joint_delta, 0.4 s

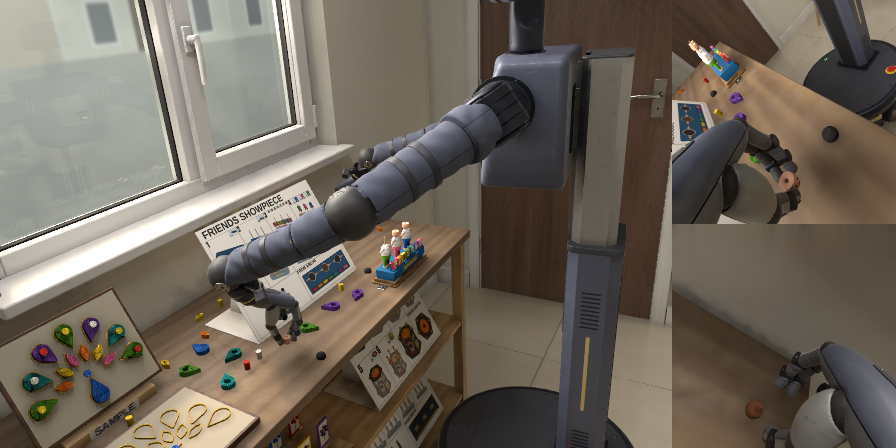R joints 55 32 -66 49 42 -43 39, 709 -343 787, 0 0 -100, 98 -22 0, 38, tips 14 20 124, 24 73 125, 6 73 125, -10 40 66, -21 40 59. L joints 57 52 -80 48 118 -85 -126, 476 427 786, -1 1 -100, 39 92 0, 12, tips 15 -33 124, 23 -61 125, 6 -59 124, -10 -41 57, -22 -42 52. Torso joints 734. Base. Camera -157 1245 1443, 47 -81 -36, -88 -46 -10

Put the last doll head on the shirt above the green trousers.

R500500500500500499500499t500500500r500500500l500500499 L493602501831501723868488t502489497i499508497m500504498r499499499l500500500 B500500500
